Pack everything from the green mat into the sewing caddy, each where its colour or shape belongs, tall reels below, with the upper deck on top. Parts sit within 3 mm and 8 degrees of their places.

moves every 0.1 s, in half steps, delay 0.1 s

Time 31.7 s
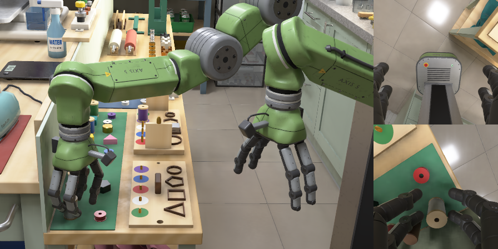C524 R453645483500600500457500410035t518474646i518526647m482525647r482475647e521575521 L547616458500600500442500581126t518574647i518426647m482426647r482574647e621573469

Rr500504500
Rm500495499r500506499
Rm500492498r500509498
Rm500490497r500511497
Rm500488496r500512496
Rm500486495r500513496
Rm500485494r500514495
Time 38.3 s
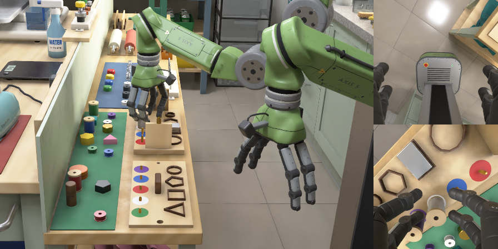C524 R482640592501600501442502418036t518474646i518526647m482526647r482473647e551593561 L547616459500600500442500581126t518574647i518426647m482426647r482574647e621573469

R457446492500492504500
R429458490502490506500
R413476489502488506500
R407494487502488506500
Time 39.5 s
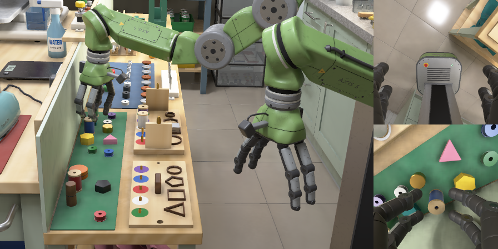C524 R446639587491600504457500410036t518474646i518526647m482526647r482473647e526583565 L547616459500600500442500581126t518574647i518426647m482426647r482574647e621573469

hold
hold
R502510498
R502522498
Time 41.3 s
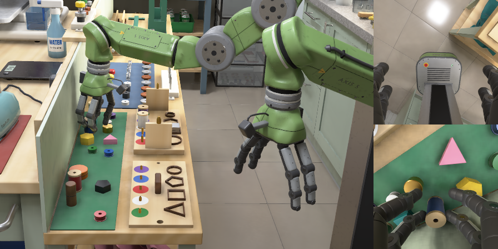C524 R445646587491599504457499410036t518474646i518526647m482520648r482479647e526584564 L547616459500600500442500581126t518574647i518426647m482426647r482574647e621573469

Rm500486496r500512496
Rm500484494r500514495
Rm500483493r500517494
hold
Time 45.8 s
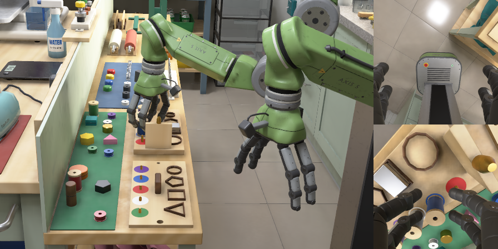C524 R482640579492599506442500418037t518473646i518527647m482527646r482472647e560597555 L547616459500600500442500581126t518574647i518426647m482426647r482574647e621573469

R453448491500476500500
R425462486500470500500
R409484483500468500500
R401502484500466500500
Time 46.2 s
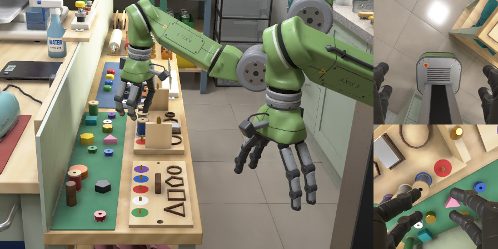C524 R471632577491600505456500410039t518472646i518528647m482528646r482472647e550593557 L547616458500600500442500581126t518574647i518426647m482426647r482574647e620573469

R403518484500464502500
R415536485500466502500
R433548486498468504500
R457550492498474504500
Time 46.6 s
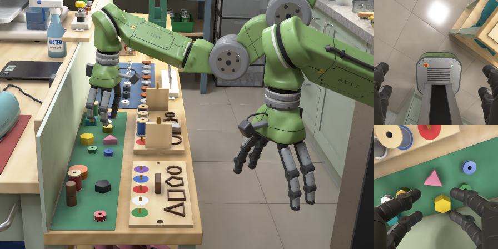C524 R452637574491600502479500402039t518472646i518528647m482528646r482472647e534588559 L547616459500600500442500581126t518574647i518426647m482426647r482574647e621573469

R480546497500480504500
R496530498
R502512498500496502500
hold
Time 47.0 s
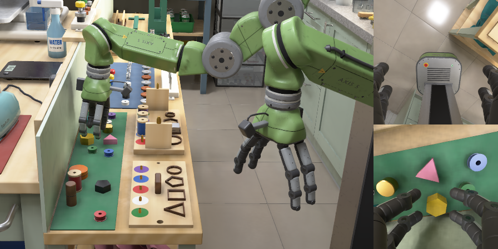C524 R447645574490599501491500400039t518472646i518528647m482528646r482472647e530586559 L547616459500600500442500581126t518574647i518426647m482426647r482574647e621573469

hold
R502506500t500499500i500501500m500501500r500499500
R502516500
R502522500
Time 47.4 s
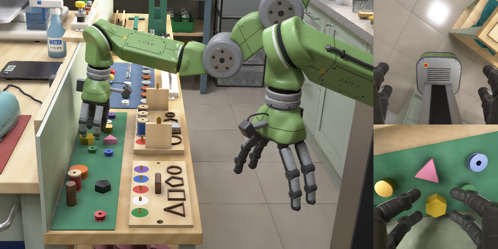C524 R447646573490599501491500400040t518472646i518528647m482528646r482472647e530586559 L547616459500600500442500581126t518574647i518426647m482426647r482574647e621573469

R502520500
R502514500
R504510500
hold
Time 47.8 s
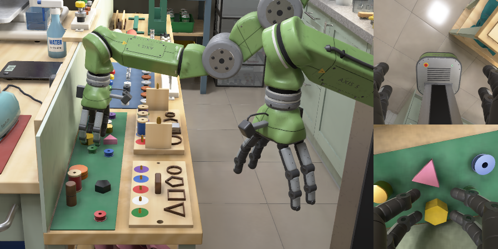C524 R447650573490599501491500400041t518471647i518528647m482528646r482471647e530587559 L547616459500600500442500581126t518574647i518426647m482426647r482574647e621573469

hold
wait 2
Rm500493500r500509500
hold
hold
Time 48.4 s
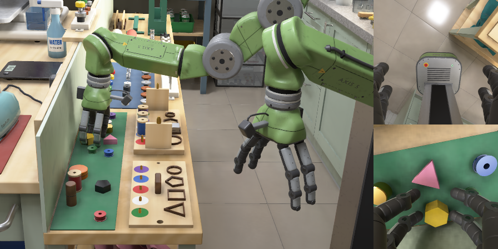C524 R447650573490599501491500400041t518471647i518528647m482526646r482475647e530587559 L547616459500600500442500581126t518574647i518426647m482426647r482574647e621573469

Rm500495500r500506500
R502498500m500492500r500510499
Rm500489499r500513498
Rm500486498r500515496
Rm500484495r500517494
Rm500483494
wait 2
R506480500500492500500
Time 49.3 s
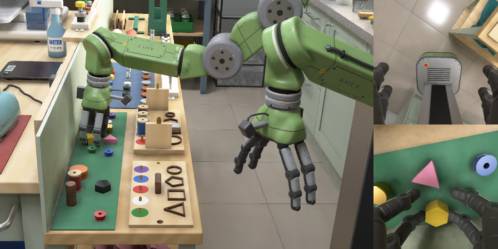C524 R447650573489599501491500400041t518471647i518528647m482524648r482478648e530587559 L547616459500600500442500581126t518574647i518426647m482426647r482574647e621573469

R512462503500480500500
R525448511500466500500
R537448518500456500500
R548452525500450500500
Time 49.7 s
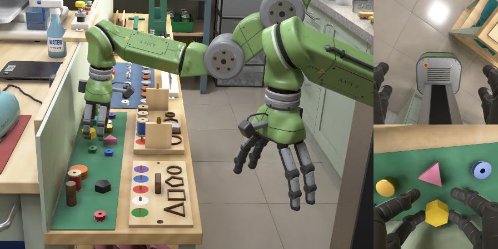C524 R449645574489599499504500400041t518471647i518529647m482524648r482478648e532587560 L547616459500600500442500581126t518574647i518426647m482426647r482574647e621573469

R552460531500448500500
R554468533500448500500
R556474535502450500500
R556478537502450500500
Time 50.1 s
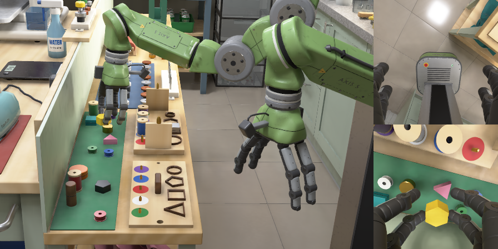C524 R459636580490599496539500408041t518471647i518529647m482524648r482478648e538589562 L547616459500600500442500581126t518574647i518426647m482426647r482574647e621573469

R558482537500450498500
R558486539500450498500
R558490539500450498500
R558494541500448500500
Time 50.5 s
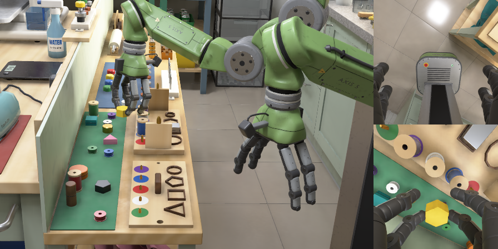C524 R470633587492599493568500427041t518471647i518529647m482524648r482478648e545589563 L547616459500600500442500581126t518574647i518426647m482426647r482574647e621573469

R556496541502448500500
R556500541502450500500
R556504539500450500500
R556508541500450500500
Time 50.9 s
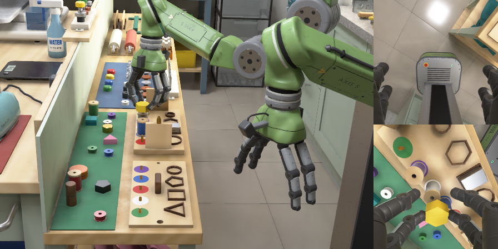C524 R482632596495599491589501455041t518471647i518529647m482524648r482478648e551588565 L547616459500600500442500581126t518574647i518426647m482426647r482574647e621573469

R556512541502448500500
R552520541502448500500
R546530537500450498500
R530538528500456500500
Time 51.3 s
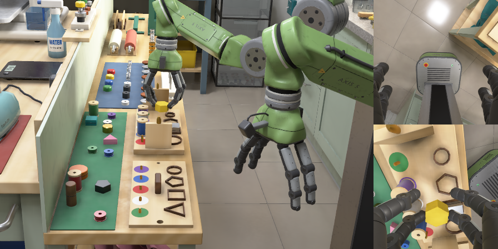C524 R493635604498599490599501490041t518471647i518529647m482524648r482478648e555587566 L547616459500600500442500581126t518574647i518426647m482426647r482574647e620573469

R515540517502462500500
R506526508502476500500
R502508502
hold
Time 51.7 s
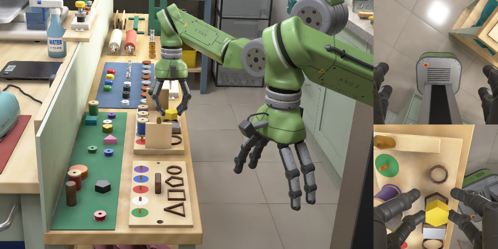C524 R497643608501599490599500516041t518471647i518529647m482524648r482478648e556588567 L547616459500600500442500581126t518574647i518426647m482426647r482574647e620573469

hold
hold
hold
R502504500500502500500
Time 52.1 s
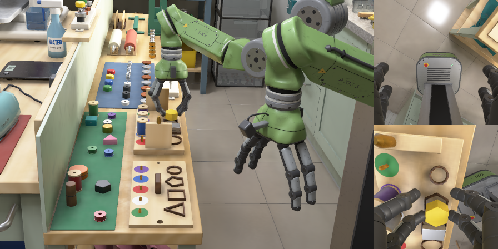C524 R497643608501599490599500517041t518471647i518529647m482524648r482478648e556588566 L547616458500600500442500581126t518574647i518426647m482426647r482574647e621573469

R502510500498506500500
R502512498
R502512500
R502510500
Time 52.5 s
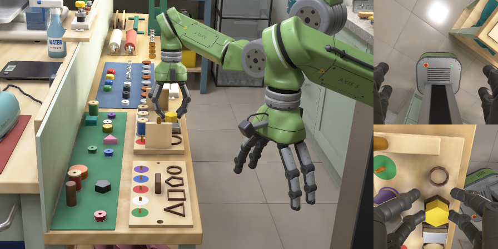C524 R497645608501599489599500514041t518471647i518529647m482524648r482478648e556589567 L547616459500600500442500581126t518574647i518426647m482426647r482574647e620573469

R502508500500500502500
hold
hold
hold
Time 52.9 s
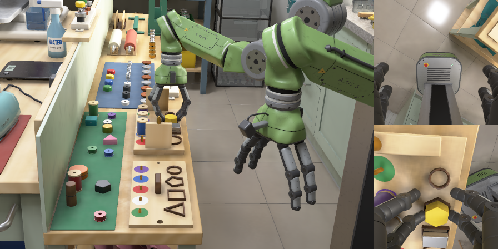C524 R497647608501599489599501514041t518471647i518529647m482524648r482478648e556589567 L547616459500600500442500581126t518574647i518426647m482426647r482574647e621573469

Rm500508500r500489500
Rm500512500r500488500
Rm500513500r500488500
Rm500506500r500494500
Rm500498499r500501499
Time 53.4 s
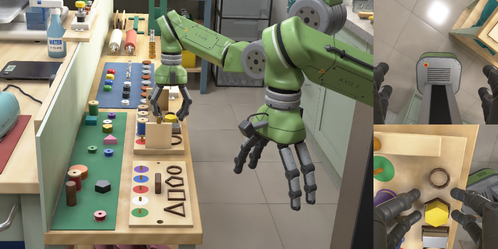C524 R497647608501599489599501514041t518471647i518529647m482533648r482468648e556589567 L547616459500600500442500581126t518574647i518426647m482426647r482574647e620573469

Rm500495499r500503499
Rr500504499
Rm500497500
hold
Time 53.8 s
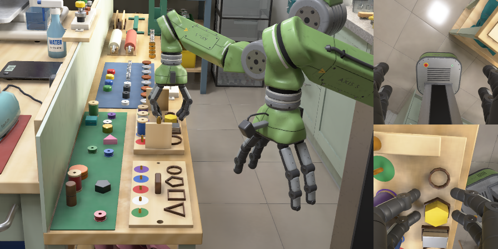C524 R497647608501599489599501514041t518471647i518529647m482531647r482470647e556589567 L547616459500600500442500581126t518574647i518426647m482426647r482574647e621573469

hold
R504478498m500499500
R502456496500504500500
R493434480500516500500
R484426459500526500500
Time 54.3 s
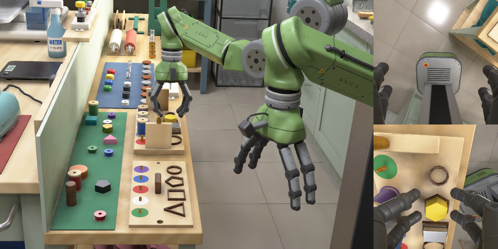C524 R497643608500599489599501513041t518471647i518529647m482529647r482471647e556588566 L547616459500600500442500581126t518574647i518426647m482426647r482574647e621573469

R470430434500532500500
R463444418500534498500
R459458408498534498500
R456466404498534500500e489494479
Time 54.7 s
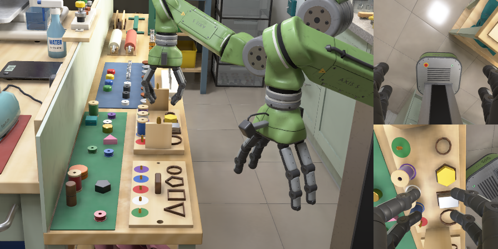C524 R491629596498599490600501492041t518471647i518529647m482529647r482471647e556586563 L547616459500600500442500581126t518574647i518426647m482426647r482574647e621573469

R454474402498534500500e489494477
R454480401498534500500e485494479
R454486401500534500500e481500479
R456488400500534500500
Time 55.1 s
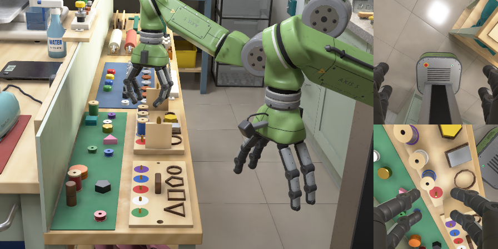C524 R481624577496599490595500468041t518471647i518529647m482529647r482471647e553585559 L547616459500600500442500581126t518574647i518426647m482426647r482574647e621572469

R456492400498534502500
R454496401498534502500
R454502401498534500500
R454504401498536500500
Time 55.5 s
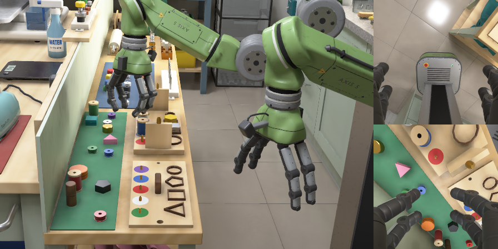C524 R471623556494599492585501447041t518471647i518529647m482529647r482471647e547586554 L547616458500600500442500581126t518574647i518426647m482426647r482574647e621573469

R456508402498536502500
R456512402498534502500
R456520402500534502500
R456526404500534502500
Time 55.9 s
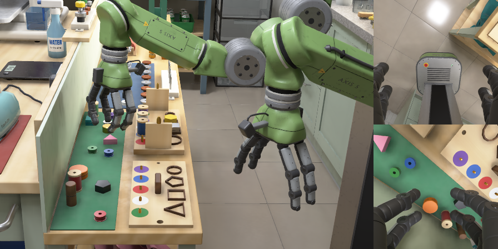C524 R461625536493599493569500428041t518471647i518529647m482529647r482471647e539587548 L547616459500600500442500581126t518574647i518426647m482426647r482574647e621573469

R459538412498534502500
R464546424498532502500
R477550447498526500500
R488546471498520502500
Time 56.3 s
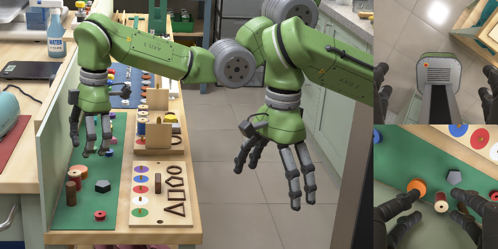C524 R452632518491600496550501414041t518471647i518529647m482529647r482471647e531585540 L547616458500600500442500581126t518574647i518426647m482426647r482574647e621573469

R495530490
R500510498498504502500
R502498502
hold
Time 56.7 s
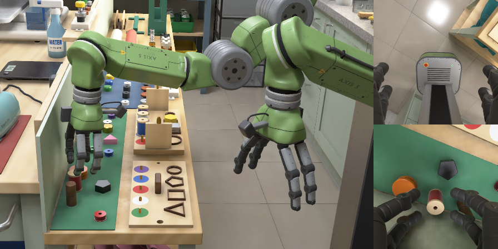C524 R450639513491599496542500409041t518471647i518529647m482529647r482471647e530586538 L547616458500600500442500581126t518574647i518426647m482426647r482574647e621573469

R502500502t500502500i500498500m500497500r500503500
R500510502t500504499i500494499m500494499r500506499
R500520502t500512497i500482495m500482495r500517495
R502528500t500503500i500495499m500495499r500504499
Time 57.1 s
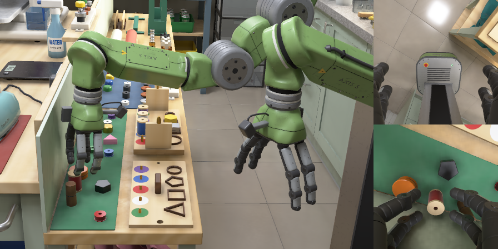C524 R450640514490599495542500409038t518473646i518527646m482527647r482473646e530586538 L547616458500600500442500581126t518574647i518426647m482426647r482574647e621573469

R504526500t500497501i500504501m500504501r500496501
R504520502m500510503
R504516502m500507502r500494502
Rm500503501r500498501
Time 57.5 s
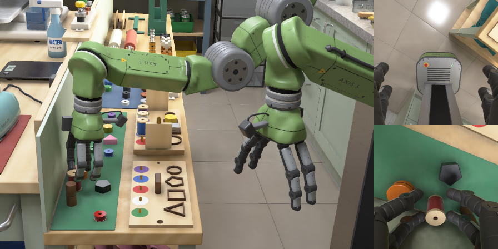C524 R450645514490599495542500409033t518475646i518524646m482524646r482475646e531587538 L547616458500600500442500581126t518574647i518426647m482426647r482574647e621573469

R502500500
Rm500499500
hold
Rm500491499r500509499
Rr500511499
Rm500493500r500509500
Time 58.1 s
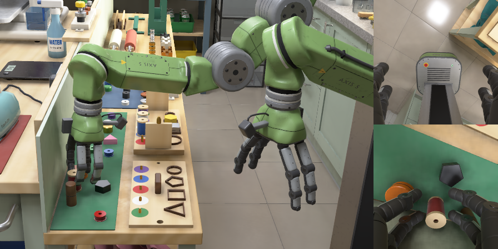C524 R450646514490599495542500409036t518474646i518526646m482525647r482475647e531587538 L547616458500600500442500581126t518574647i518426647m482426647r482574647e621573469

Rm500496500r500506500
Rm500494499r500508499
Rm500491498r500511498
Rm500488497r500513497
Rm500485496r500514496
Rr500515495
Rm500483494r500516494
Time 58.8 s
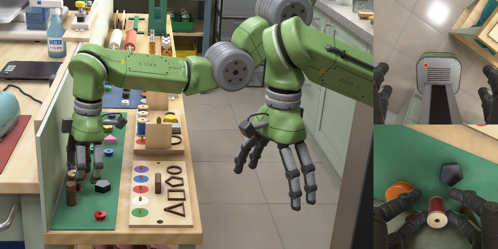C524 R450646514490599495542500409036t518474646i518526646m482521647r482482648e531587538 L547616458500600500442500581126t518574647i518426647m482426647r482574647e621573469

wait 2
R502478502500494500500
R504454506500484500500
R511426521500472500500
R523416543502460500500
R532416564502452500500
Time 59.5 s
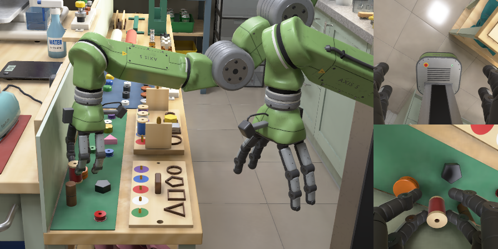C524 R451638516491599494551500414036t518474646i518526646m482521647r482482648e531586539 L547616458500600500442500581126t518574647i518426647m482426647r482574647e621573469

R541428582500450500500
R546446594500450498500
R548458599502448498500
R548468601502448498500
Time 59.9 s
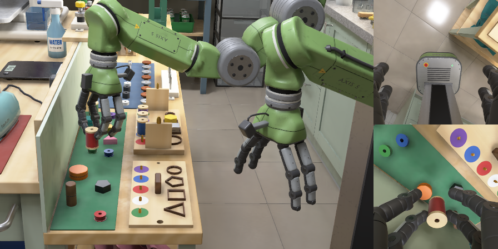C524 R458623531492599492577501436036t518474646i518526646m482521647r482482648e536586546 L547616459500600500442500581126t518574647i518426647m482426647r482574647e621573469

R550478603502450500500
R550486605502450500500
R552492607502448498500
R552502607502448498500
